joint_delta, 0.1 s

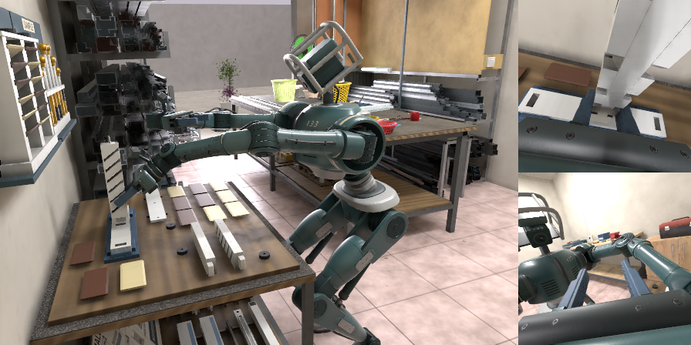R joints 93 25 -83 54 4 100 -79, 474 -53 334, -65 76 9, 76 65 -3, 54. L joints 101 2 -118 51 -116 44 -110, 756 38 128, 82 0 -58, 0 -100 0, 32. Torso joints 182. Base. Camera 700 1183 532, -31 -90 -30, -94 33 -3

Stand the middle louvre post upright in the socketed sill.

R500501500501500500500500 L500500498501494499508487 B500500500
